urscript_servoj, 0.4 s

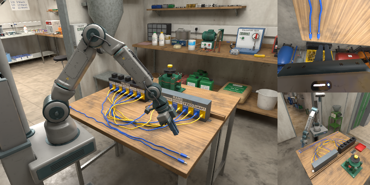R joints 20 31 -28 113 11 12 14, 440 -414 116, 20 -45 -87, 92 40 0, 6. Torso joints 492. Base. Camera -186 -860 664, 61 68 -41, 73 -68 -4
servoj([0.3555, 0.5400, -0.4928, 1.9792, 0.1949, 0.2011, 0.2523])
rq_move(241)
set_torso([0.492])
set_base([0.000, 0.000, 0.0000])

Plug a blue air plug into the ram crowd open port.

servoj([0.3818, 0.7184, -0.5303, 1.8663, 0.2732, 0.1968, 0.3599])
rq_move(204)
set_base([0.000, 0.000, 0.0002])
